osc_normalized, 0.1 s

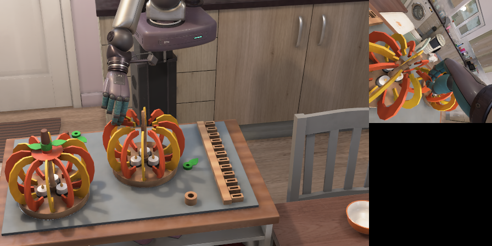R 506 -313 185, 11 -27 -96, 97 -16 16, 1, tips 15 42 123, 20 59 125, 5 56 126, -10 40 66, -21 39 59. Base. Camera 1829 -633 1076, -77 31 -56, 37 93 1

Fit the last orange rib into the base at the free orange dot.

[-0.001, 0.000, -0.018, 0.000, 0.000, 0.000, 1.00, 0.000, 0.000, 0.000, 0.000, 0.000, 0.000, 0.000, 0.000, 0.000, 0.000, 0.000, 0.000, 0.000, 0.000, 0.000, 0.000, 0.000, 0.000]
